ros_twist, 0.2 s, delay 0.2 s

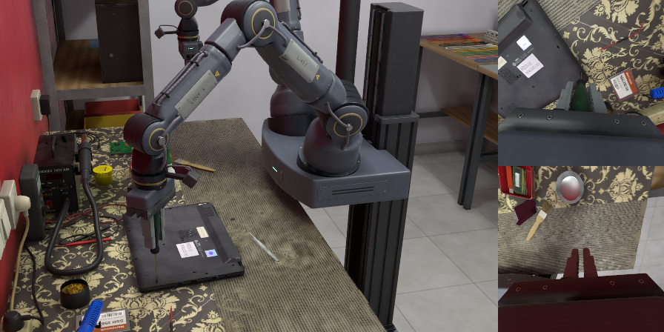R 341 -378 233, 0 0 -100, 0 -100 0, 8. L 528 406 126, -1 0 -100, 57 82 0, 26. Base. Camera 588 1452 747, -22 -89 -41, -97 23 1

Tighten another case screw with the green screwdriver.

right_twist: {linear: {x: 0.000, y: 0.000, z: 0.000}, angular: {x: 0.00, y: 0.00, z: 0.00}}
right_gripper: {position: 0.009}
left_twist: {linear: {x: 0.005, y: 0.000, z: 0.000}, angular: {x: -0.01, y: 0.00, z: -2.08}}
left_gripper: {position: 0.000}
cmd_vel: {linear: {x: 0.000, y: 0.000}, angular: {z: 0.00}}
